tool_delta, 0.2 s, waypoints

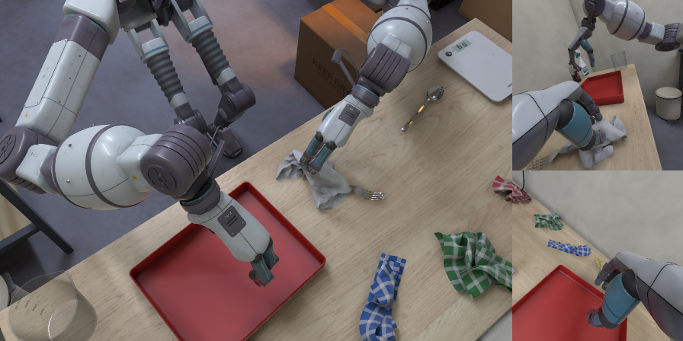R -21 783 277, 0 100 0, 72 0 -70, 57, tips 21 19 153, 30 96 155, 6 96 155. L 127 879 548, -37 92 -12, 40 28 88, 22, tips 21 -37 153, 29 -79 155, 6 -80 154. Base. Camera 1790, 0 87 50, 100 0 0

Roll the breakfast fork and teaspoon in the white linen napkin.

R500500500500500500501t500500500i500500500m500500500 L500502500500500500499t500500500i500500500m500500500 B500500500
